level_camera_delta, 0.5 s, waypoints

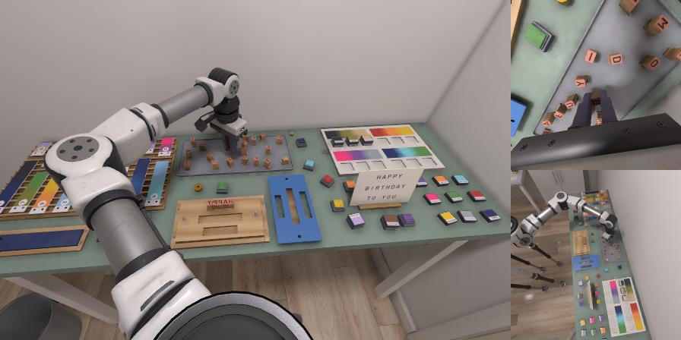R -80 525 567, 0 100 0, -78 0 63, 16. Base. Head -13 48. Camera 571, 0 74 67, 100 0 0

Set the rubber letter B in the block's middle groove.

R506472457500516500493 B500500500
